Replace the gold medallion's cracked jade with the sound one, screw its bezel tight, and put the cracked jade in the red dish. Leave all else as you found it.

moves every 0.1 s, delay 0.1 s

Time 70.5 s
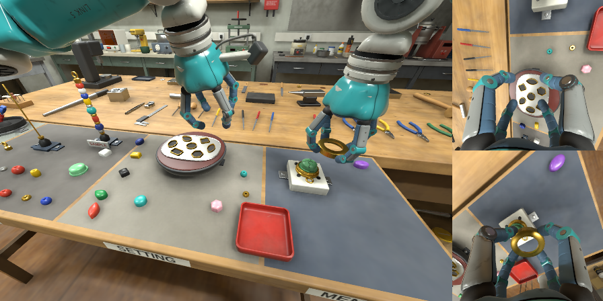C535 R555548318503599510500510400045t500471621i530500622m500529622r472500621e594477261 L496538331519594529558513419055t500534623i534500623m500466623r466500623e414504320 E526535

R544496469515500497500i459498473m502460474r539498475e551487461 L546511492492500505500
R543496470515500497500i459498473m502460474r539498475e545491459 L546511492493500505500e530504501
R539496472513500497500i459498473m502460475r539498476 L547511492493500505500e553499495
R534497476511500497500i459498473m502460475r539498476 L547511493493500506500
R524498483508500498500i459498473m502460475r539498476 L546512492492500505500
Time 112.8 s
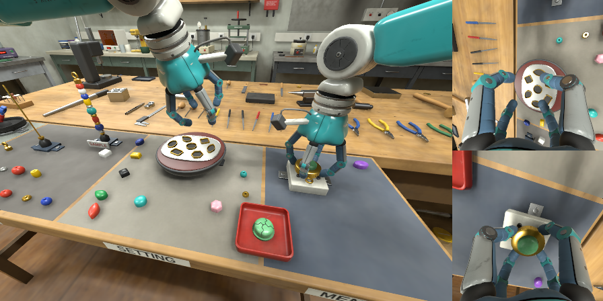C535 R547564323500600500573500569046t500470622i531500622m500529622r472500622e581487264 L487538336522591535559516421056t500535623i535500623m500465623r465500623e403493321 E526535

R500498500499526500500m502475489r524499490
R500498500500510500500i472499487m502475488r524499489
R500498500500502500500i472499487m502474488r524499489
Ri472499487m502475489r524499489
Ri471499487m502475489r524499489
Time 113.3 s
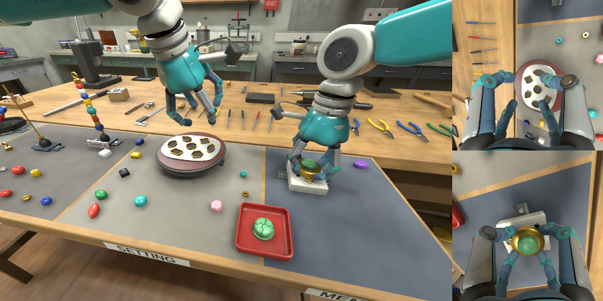C535 R547564323500600500595500532046t500470622i531500622m500529622r472500622e581486265 L487538336522591535559516421056t500535623i535500623m500465623r465500623e403492321 E526535

Rt500523490i467499483m502470485r529499485
R500497500500503500500t500530483i458499473m502461475r538499475
R500497500500507500500t500531483i457499472m502459474r539499474
R500497500500512500500t500531482i457499471m502460473r539499474
R500497500500516500500i457499471m502460474r539499474
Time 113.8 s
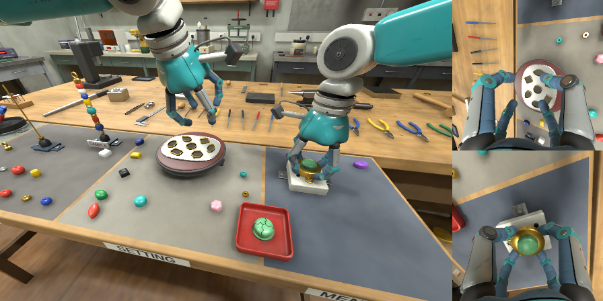C535 R547564323500600500597500525045t500470622i531500622m500528622r472500622e581486265 L487538336522591535559516421056t500535623i535500623m500465623r465500623e403492321 E526535

R500497500500520500500i457499471m502460474r539499474
R500497500500522500500i457499471m502460474r539499474e500497501
R500497500500522500500i457499471m502460474r539499474
R500497500500519499500i457499471m502460474r539499475
R500497500500512500500i457499471m503460474r539499475
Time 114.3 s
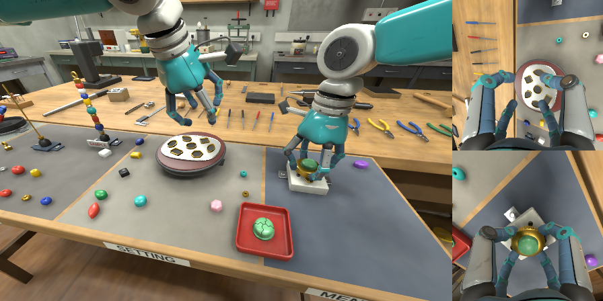C535 R547564323500600500599500488045t500471622i531500622m500529622r472500622e582486265 L487538336522591535559516421056t500535623i535500623m500465623r465500623e403492321 E526535

Rt500530483i457499471m503459473r539499474
Ri457499471m503459473r539499474
Ri456499470m503459473r539499474
R501497500500502500500i456499470m503459473r539499474
R501497500500509500500i456499470m503459473r539499474
R501497500500515500500i456499470m503459473r539499474
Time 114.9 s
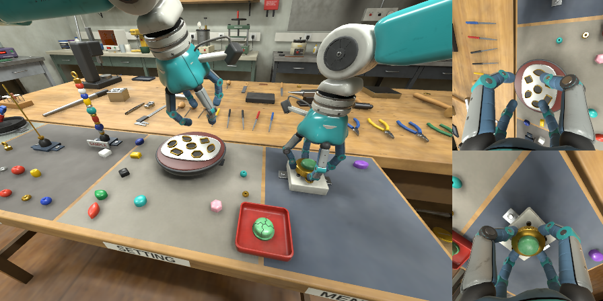C535 R547564323500600500598500481045t500471622i531500622m500529622r472500622e581486265 L487538336522591535559516421056t500535623i535500623m500465623r465500623e403492321 E526535

R500497500500517500500i457499471m503459474r539499475
R500497499500517500500i458499471m503459473r539499474
R500497499500512500500i458499471m503460473r539499474
Ri458499471m503459474r539499474
Ri458499471m503459474r539499474
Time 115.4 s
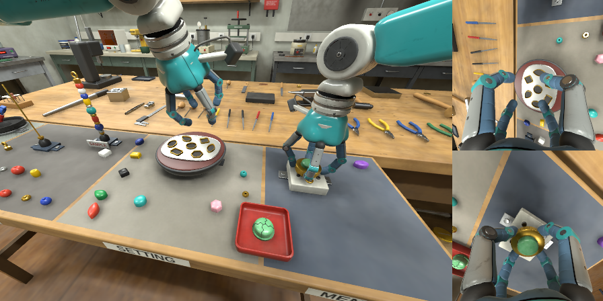C535 R547564323500600500592500460045t500471622i530500622m500529622r472500622e582486264 L487538336522591535559516421056t500535623i535500623m500465623r465500623e403492321 E526535

Ri457499471m503459474r539498474
R500497499500505500500i457499471m503459474r539498474
R500497499500510500500i457499471m503459474r539498474
R500497499499514500500i457499471m503459474r539498474
R500497499499512500500i457498471m503459473r539498474
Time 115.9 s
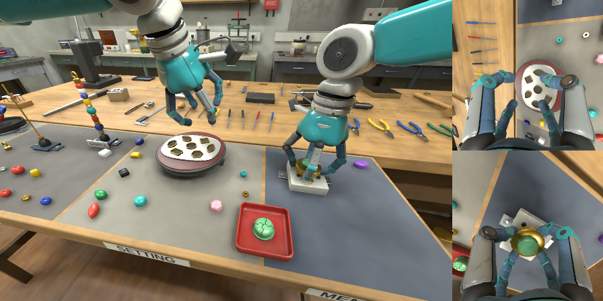C535 R547564323500600500589500455045t500471622i530500622m500529622r472500622e581486264 L487538336522591535559516421056t500535623i535500623m500465623r465500623e403492321 E526535

R500497500500507500500i457498471m503459473r539498474
R500497500i457498471m503460474r538498475
Ri457498471m503460474r538498475
Rt500524489i464498481m502468483r531498483
Rt500509497i486499496m501488496r512499496
Rt500499500i500500501m500501500r499500500
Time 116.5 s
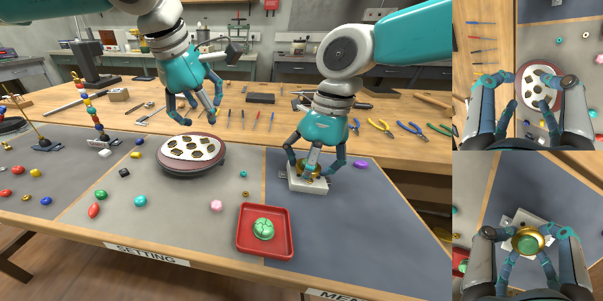C535 R547564323500600500587500450045t500470622i531500622m500528622r473500622e581486265 L487538336522591535559516421056t500535623i535500623m500465623r465500623e403492321 E526535

Rt500498500i501500500m500502500r498500500
Rt500498500i502500500m500503500r497500500
Rt500497500i504500500m500503500r497500500
R499498499500500500500t500487500i512500500m500515500r486500500
R499494499500498500500t500481500i518500500m500520500r478500500
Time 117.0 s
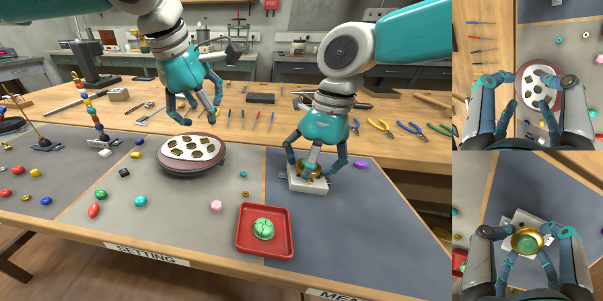C535 R547563323500600500585500448053t500466622i535500623m500532623r468500622e581486265 L487538336522591535559516421056t500535623i535500623m500465623r465500623e403492321 E526535

R500488499500496500500t500485501i515500500r482500501
R501479498501493500500m500511500e507484501
R502473496502490500500
R507472490504488499500i502500500
R513475484507487499500
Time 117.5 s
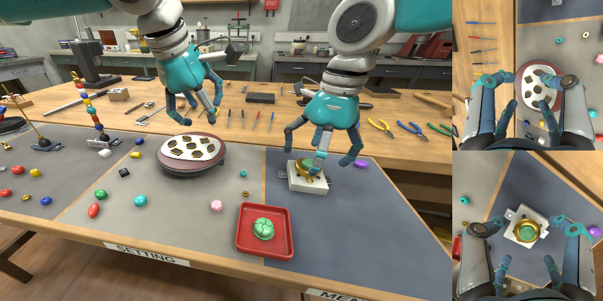C535 R548554322500600502591501459090t500449623i551500623m500551623r449500623e585480264 L487538336522591535559516421056t500535623i535500623m500465623r465500623e403492321 E526535

R518480480509487498500
R521485477510488498500
R521488476511489497500
R521489476511489497500
R521488476511489496500e531484474
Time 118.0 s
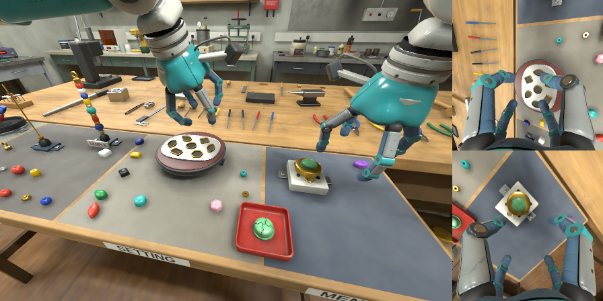C535 R558545311503598521598501482090t500449623i551500623m500552623r449500623e604470255 L487538336522591535559516421056t500535623i535500623m500465623r465500623e403492321 E526535

R521488475511489496500e527485474
R519489476510489495500
R518489478509490495500
R514492484507493496500
R509495490505496498500
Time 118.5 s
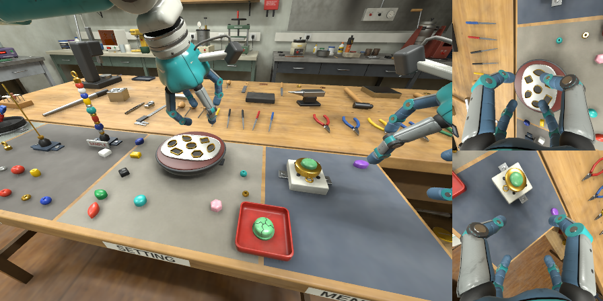C535 R569539300505592540600495501090t500449623i551500623m500552623r449500623e619463241 L487537336522591535559516421056t500535623i535500623m500465623r465500623e403492321 E526535

R504497495502498499500
hold
hold
hold
hold
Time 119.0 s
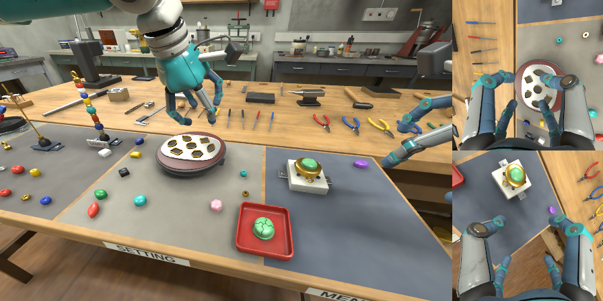C535 R570539298505590542600493504090t500449623i551500623m500552623r449500623e622463237 L487537336522591535559516421056t500535623i535500623m500465623r465500623e403492321 E526535

hold
hold
hold
hold
hold
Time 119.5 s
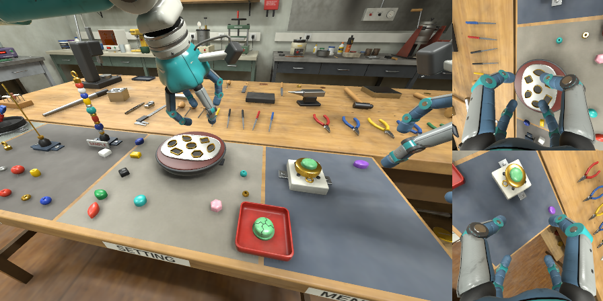C535 R570539298505590542600493504090t500449623i551500623m500552623r449500623e622463237 L487537336522591535559516421056t500535623i535500623m500465623r465500623e403492321 E526535

done
